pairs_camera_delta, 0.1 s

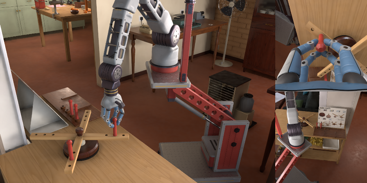R -116 142 1186, -1 89 45, -76 29 -58, 11, tips 19 -13 146, 18 14 146, -18 5 146, -18 -6 146. Base. Camera 1548, 1 -89 -45

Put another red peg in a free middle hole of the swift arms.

position x=+0 y=+0 z=+0 rotation rx=-0.1 ry=+0.0 rz=+0.0 grip=-11 thumb thumb_x=+0 thumb_y=+3 thumb_z=-1 index index_x=+0 index_y=-5 index_z=-2 middle middle_x=+0 middle_y=-4 middle_z=-1 ring ring_x=+0 ring_y=+4 ring_z=-1 | base forward=+0 left=+0 turn_left=+0.0
